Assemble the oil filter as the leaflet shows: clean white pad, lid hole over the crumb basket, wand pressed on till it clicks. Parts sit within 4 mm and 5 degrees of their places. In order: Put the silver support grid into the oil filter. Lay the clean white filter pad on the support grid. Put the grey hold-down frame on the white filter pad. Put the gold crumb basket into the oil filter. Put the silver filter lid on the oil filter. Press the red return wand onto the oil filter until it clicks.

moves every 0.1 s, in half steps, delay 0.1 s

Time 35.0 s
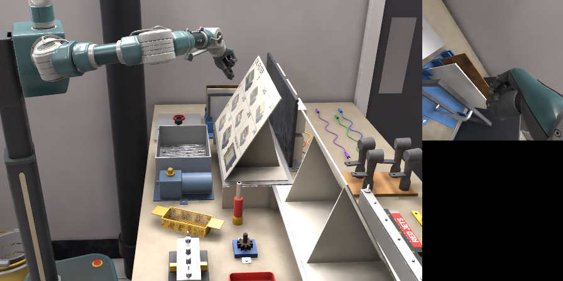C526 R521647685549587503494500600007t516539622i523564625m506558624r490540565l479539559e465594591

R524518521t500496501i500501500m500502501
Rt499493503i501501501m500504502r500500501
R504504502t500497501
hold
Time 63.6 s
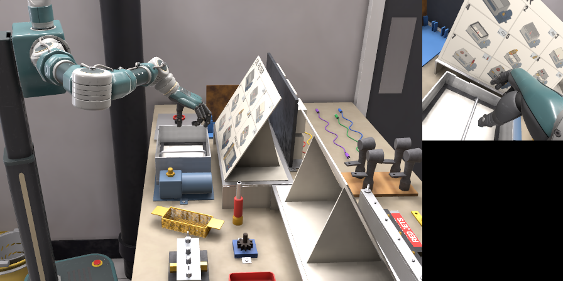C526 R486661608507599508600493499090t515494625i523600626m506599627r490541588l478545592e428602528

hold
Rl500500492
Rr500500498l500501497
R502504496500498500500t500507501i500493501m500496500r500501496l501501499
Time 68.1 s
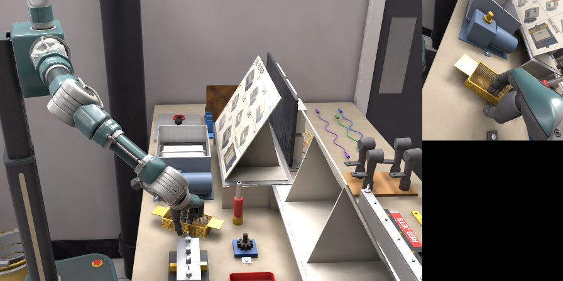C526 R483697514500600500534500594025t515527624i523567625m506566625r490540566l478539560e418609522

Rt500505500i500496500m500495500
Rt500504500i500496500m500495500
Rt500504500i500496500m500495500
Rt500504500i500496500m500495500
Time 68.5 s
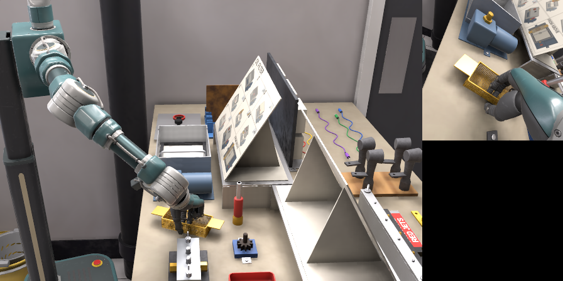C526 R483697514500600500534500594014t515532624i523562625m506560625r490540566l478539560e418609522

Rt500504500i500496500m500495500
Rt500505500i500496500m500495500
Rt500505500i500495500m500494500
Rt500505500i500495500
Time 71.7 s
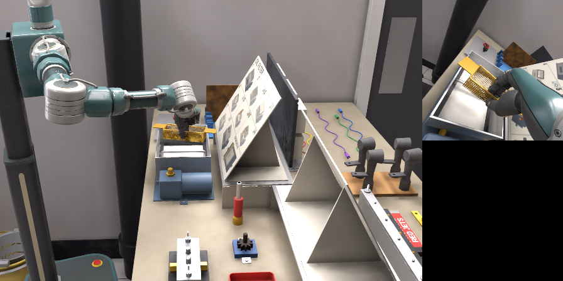C526 R478663596500599515502485599000t515540624i523555625m505553626r490542556l478541551e418607522

R495510600504490500500
R496528590504490500500
R497544564504492498500
R501556530
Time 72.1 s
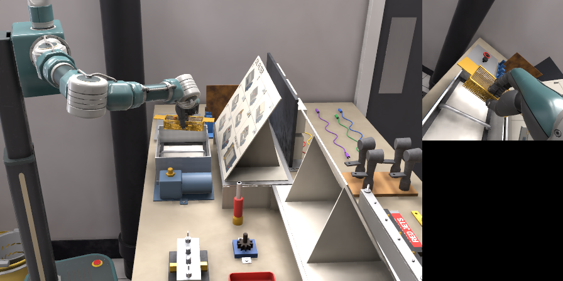C526 R477666616498598518495482598000t515540624i523554625m505553626r490543556l478542551e429607529

R501546506502498500500
R502524500
hold
R502502502
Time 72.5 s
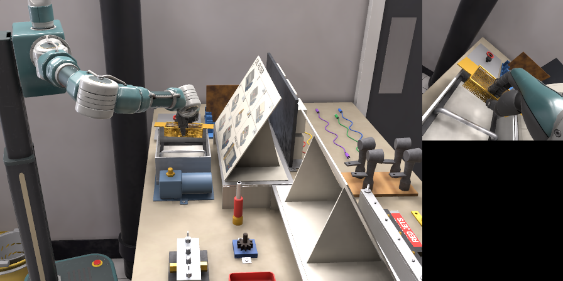C526 R477673618498598519493481598000t515540624i523554625m505553626r490543556l478542551e431608530

hold
R502510502504496498500
R504524502510490497500
R504532500513488495500
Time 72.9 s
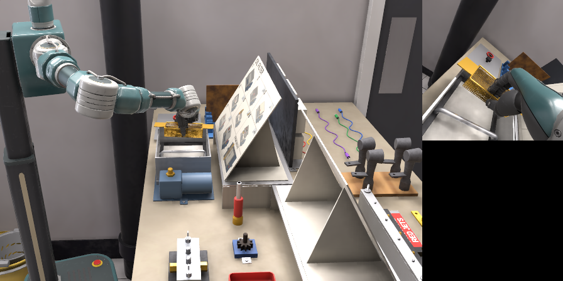C526 R477675618499597522490478597000t515540624i523554625m505553626r490543556l478542551e431609530

R504532500512488497500
R502528502508492497500
R502524502
R502516502
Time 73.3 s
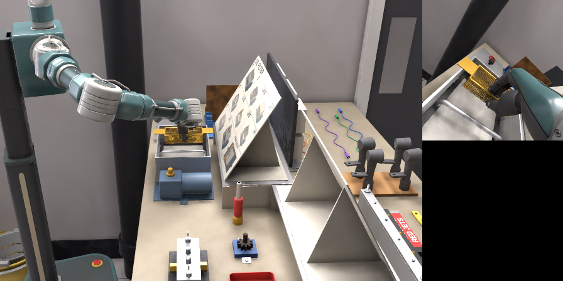C526 R477680618499596529484472594000t515540624i523554625m505553626r490543556l478542551e432612531

hold
R502510500
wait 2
Rt500506498i499496499m500495498
R502508500t500501500i500499500m500499500
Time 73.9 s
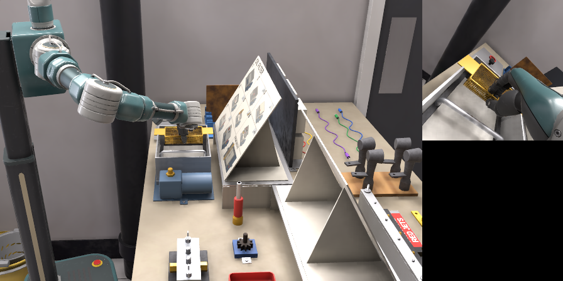C526 R477681618499596529484471594000t515541624i523555625m505553626r490543556l478542551e432612531

R502506500t500499500i500501500m500501500
R502500500t500498500i500501500m500502500
R502478502498502502500t500498499i500502499m500502499
R499452508498504502500t500498500i500503500m500503500
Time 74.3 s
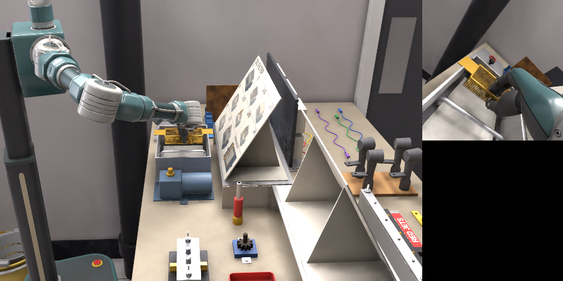C526 R477679618499596528484472595003t515538624i523556626m506555626r490543556l478542551e432611530

R497430524496506502500t500492500i500508500m500509499r500498504l501498502
R495428544492510501500t500487500i500513500m500514499r500499503l500499502
R492458574490512501500t500482500i500517500m500517499r500498507l500499504e515480510
R489492597490514503500t500484500i500515500m501515500l500499503
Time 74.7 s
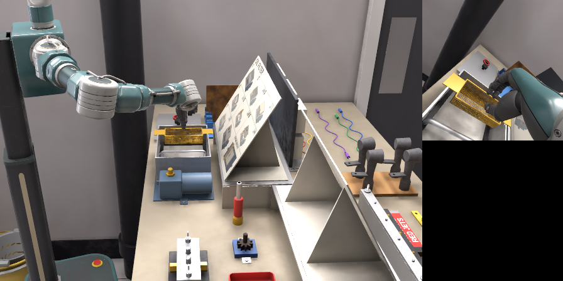C526 R475666629500597522492478597033t515523624i523572625m506571625r490541561l478541554e433608531

R488510607490514503500i500509500r500500504l501497504
R488514607490514503500r500500502l501498503
R487514605490514501500r500500502l501500504e557464565
R487514605490514501500e558454575
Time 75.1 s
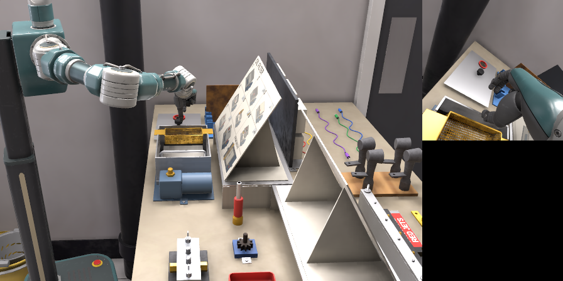C526 R472668651501599514502486599047t515516624i523578625m507578625r490541565l479539558e447604545

R486514607490514501500r500500502e557456589
R486516607490516503500e552460596
R489514605490516503500e545466601
R489518603490514503500e537474603
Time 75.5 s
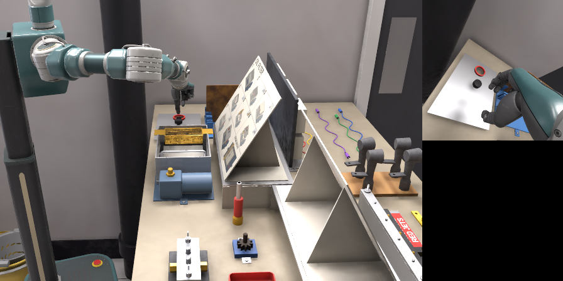C526 R469671670500600507512493599047t515516624i523578625m507578625r490541566l479539560e459596568

R490530595492514501500
R491542582492512501500
R497552550494510501500
R502554518
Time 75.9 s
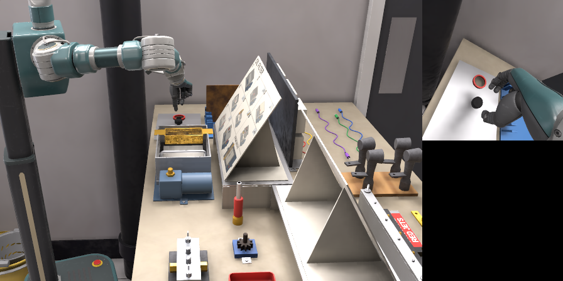C526 R466679687500600500520500598047t515516624i523578625m507578625r490541566l479539560e465598587

R504536502
R502514500500500500500
hold
hold
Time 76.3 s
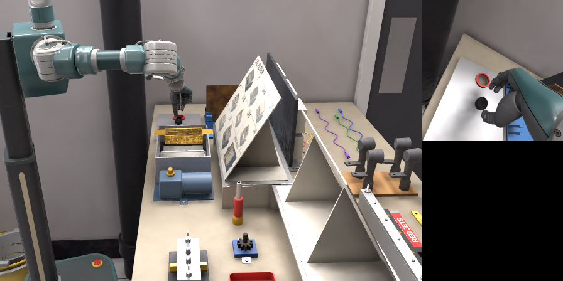C526 R466683687500600500521500598047t515516624i523578625m507578625r490541566l479539560e465601588

R502528500
R500552496498502500500e502524500
R500558498
R502546502500500500500
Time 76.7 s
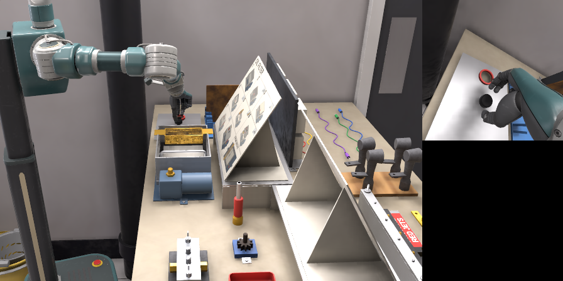C526 R466690686500600500522500598047t515516624i523578625m507578625r490541566l479539560e466605589

R502532500
hold
hold
hold
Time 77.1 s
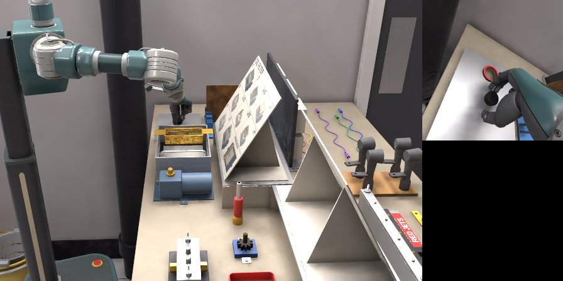C526 R466694686500600500522500598047t515516624i523578625m507578625r490541566l479539560e465607589

Rt500505500i500495500m500495500
hold
Rm500495500
Rt500504500i500495500m500495500
Rt500504500i500495500m500495500
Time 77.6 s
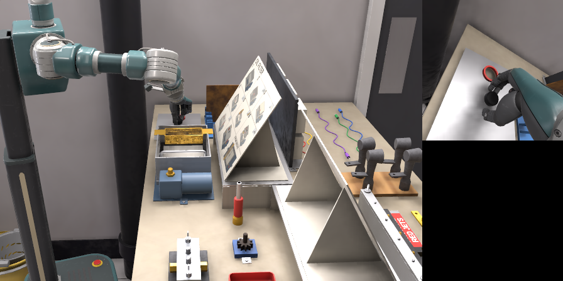C526 R466694686500600500522500598038t515520624i523573625m506573625r490541566l479539560e465607589

Rm500495500
Rt500504500i500495500m500500499
Rt500504500i500495500
Rt500504500i500495500m500502500
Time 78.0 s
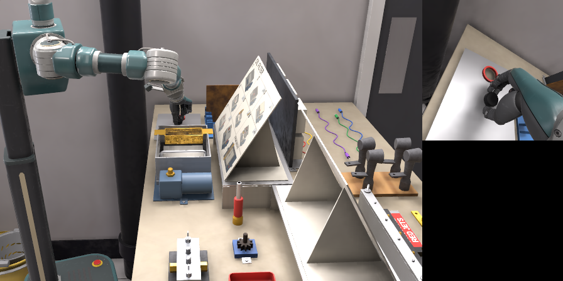C526 R466694686500600500522500598029t515524624i523568625m507570625r490541566l479539560e466607589

Rt500504500i500501500
Rt501505499i500497499m500497500
Rt502516495i499491497m499492497r500500497l500500498
Rt503525491i498485495m499487495
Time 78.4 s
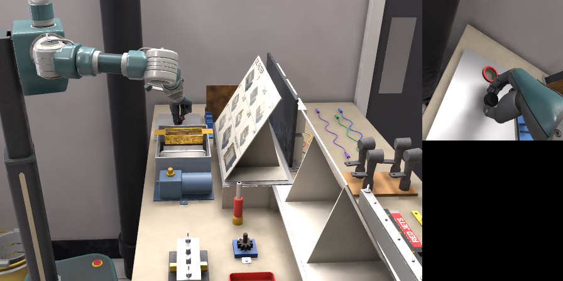C526 R466694686500600500522500598025t515527624i524567625m506569625r490541566l479539559e465607589

Rt502526490i498484495r500500497l501500497
R504486504i498484495m500488496r500500497
R504456504t502525491l501501498
R504424504r500500497l501500498
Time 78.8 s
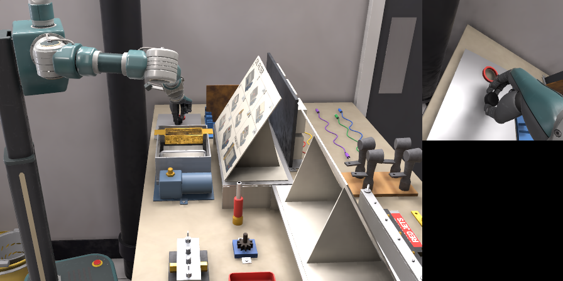C526 R466690686500600500522500598022t514529624i524565625m506569625r490541562l479540556e465605589

R502402500t503524491r500500497l500500498
R504400484500500502500e488430464
R507410458t504525491r500501497l500500498e480436442
R512436431498498502500e473456417
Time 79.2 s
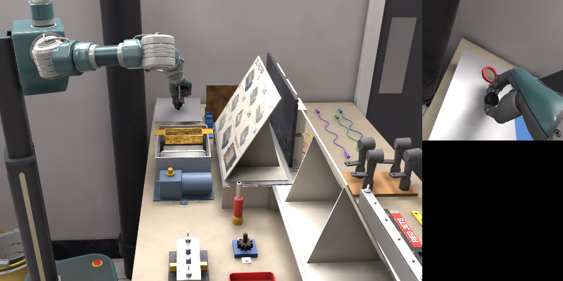C526 R467668679499600500521501598022t514529624i525565625m506569625r490541558l479540553e463592581

R514464409498498502500r500501498l500501498e466478402
R513484399e459494395
R513490397498500504500e453504394
R513492399r500501499l500501499e447510398
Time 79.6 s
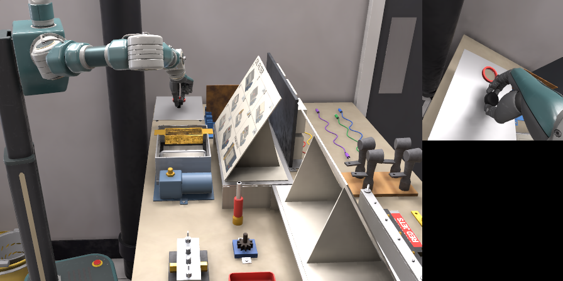C526 R469664657498600499521502598022t514529624i525565625m506568625r490542557l478541552e455591560

R515494399e439514399
R513496399498498502500e432520402
R513494397e426522407
R513492399498498502500e423524415
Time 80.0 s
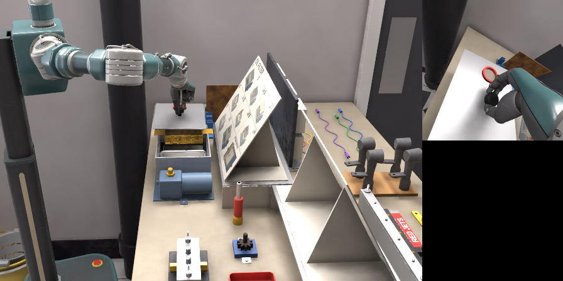C526 R472663637497600498520503598022t514529624i525565625m506568625r490542556l478541551e443595541

R513494399e418528421
R515494399498500504500e419530431
R513494397e420530441
R511500413
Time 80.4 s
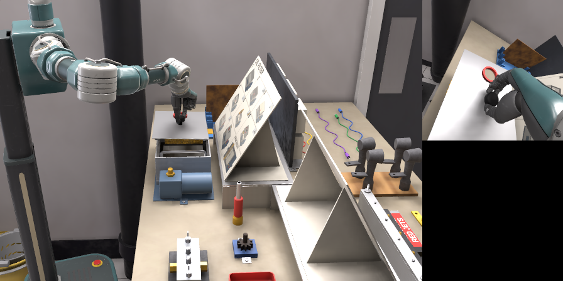C526 R474661614495600497520504598022t514529624i525565625m506568625r490542556l478541551e428600528

R509510439498498502500
R507514469
R507508491
hold
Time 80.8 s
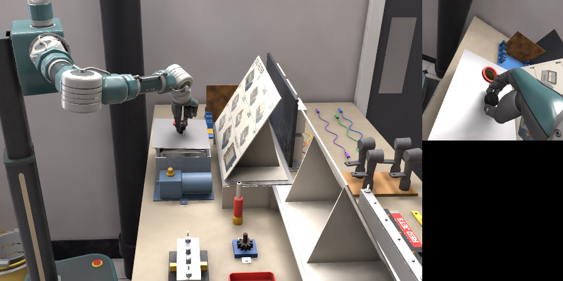C526 R475663605495600497519504598022t514529624i525565625m506568625r490542556l478542551e423602525

hold
Rt505525491i497485495r499501499
R502506502500502500500
R502516502502504500500
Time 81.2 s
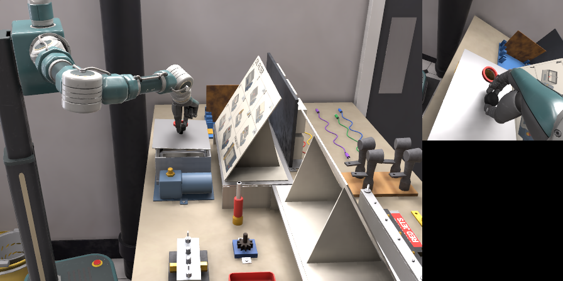C526 R475664605495600497519504598022t515529624i524565625m506568625r490543556l478542551e423602525

R502518504
R504514504
R503508506
R501504510502500500500
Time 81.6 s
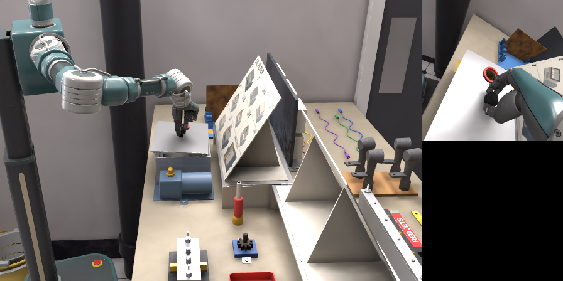C526 R475667605494600497520504598022t516529624i524565625m506568625r490543556l478542551e423603525

R501502510504500500500
R504504504506500501500
R508506501
R514506500
